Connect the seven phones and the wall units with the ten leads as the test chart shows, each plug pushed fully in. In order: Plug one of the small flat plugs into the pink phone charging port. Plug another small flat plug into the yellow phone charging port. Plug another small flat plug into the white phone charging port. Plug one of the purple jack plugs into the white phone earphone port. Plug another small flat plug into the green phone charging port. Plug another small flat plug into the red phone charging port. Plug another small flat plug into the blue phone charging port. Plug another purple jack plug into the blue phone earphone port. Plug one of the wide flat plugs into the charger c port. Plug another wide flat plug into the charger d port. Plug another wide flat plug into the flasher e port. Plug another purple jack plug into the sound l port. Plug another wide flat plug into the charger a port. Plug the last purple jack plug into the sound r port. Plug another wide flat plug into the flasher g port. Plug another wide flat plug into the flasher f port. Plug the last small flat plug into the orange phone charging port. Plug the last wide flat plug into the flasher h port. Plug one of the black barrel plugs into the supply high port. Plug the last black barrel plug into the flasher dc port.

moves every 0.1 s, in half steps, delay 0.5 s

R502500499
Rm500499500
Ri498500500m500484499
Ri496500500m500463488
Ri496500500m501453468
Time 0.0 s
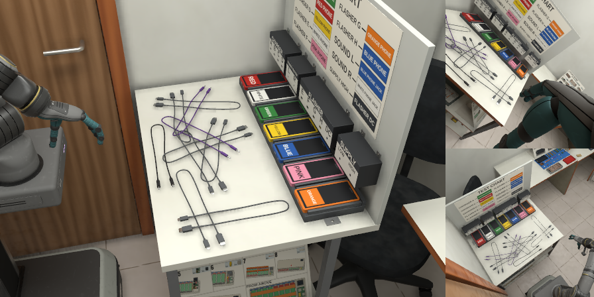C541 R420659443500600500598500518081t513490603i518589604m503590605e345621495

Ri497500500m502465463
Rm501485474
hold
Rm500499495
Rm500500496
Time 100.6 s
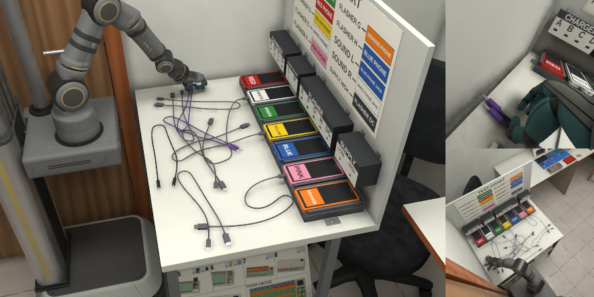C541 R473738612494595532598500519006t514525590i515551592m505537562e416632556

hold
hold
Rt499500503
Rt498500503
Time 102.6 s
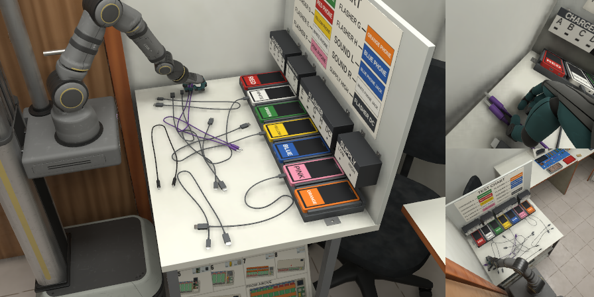C541 R472739611494595532598500519005t515527591i515552591m505537563e418633555

Rt498499502
hold
hold
hold
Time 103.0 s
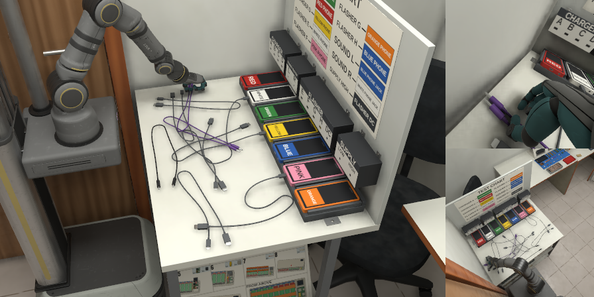C541 R472739611494595532598500519005t515527591i515552591m505537563e417633555

Rt498499501
hold
Rt497499501
hold
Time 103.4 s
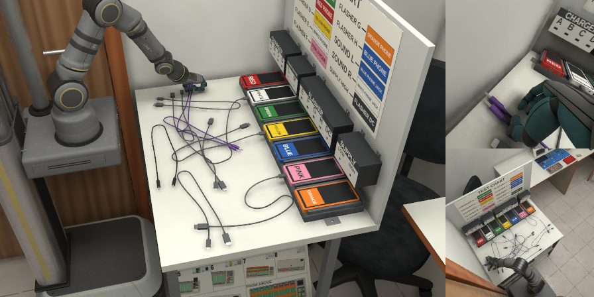C541 R472739611494595532598500519005t515527591i515552591m505537563e418633555

hold
hold
Rt498500502
hold
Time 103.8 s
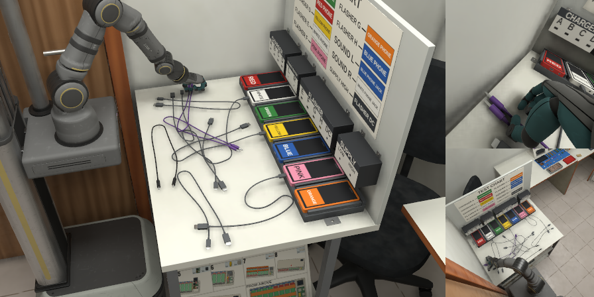C541 R472739611494595532598500519005t515527590i515552591m505537563e418633555

Rt498498501i500499500
R500508500t499498501i500495500
R497508499t500498501
R495508498i501495500
R492508497i501495500
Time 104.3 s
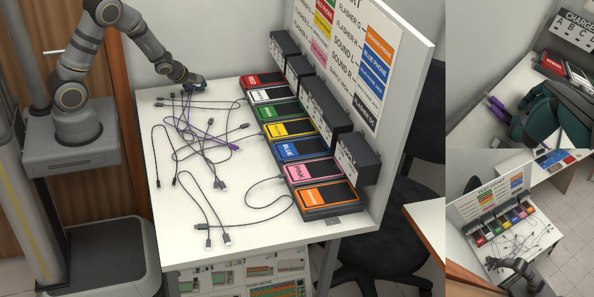C541 R472739611494595532598500519005t515527590i515552591m505537563e418633556

R492508497i500495500
R492506497i500496500
Ri500496499
Ri501496499
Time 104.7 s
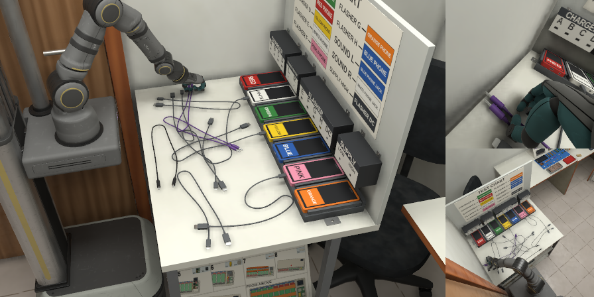C541 R472739611494595532598500519003t515527589i515548592m505537563e418633556

R497502499t499497502i500499500m500500499
R497496499t499500502i500498499
R498488501t499497503i500499500
R500482500t499502502i500498499
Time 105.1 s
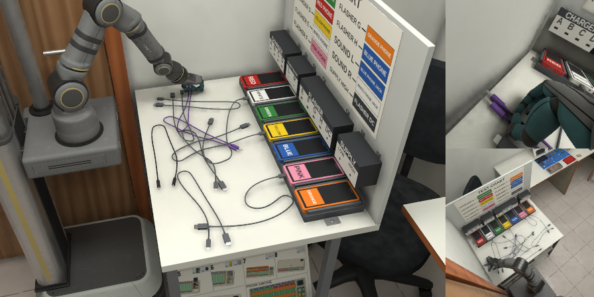C541 R471739611494595532598500519000t516529588i516543591m505537563e417632555

R500484500t499504501
Rt500505500
Rt500505500i500499500
Rt500505500
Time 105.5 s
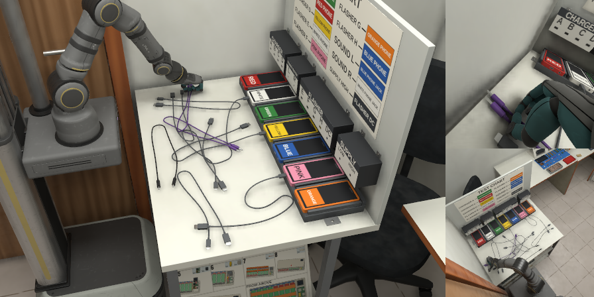C541 R471739611494595532598500519000t515529589i516540591m505537562e416632555

Rt500506499i500502500
Rt501503498i500499499
Rm500500498
Rm500500497
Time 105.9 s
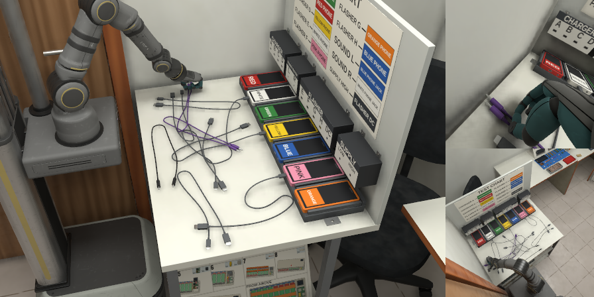C541 R470737611494595532598500519000t514531591i516540591m505537562e415631555

R503500497
Rm500500498
Rm500500498
Ri500499499
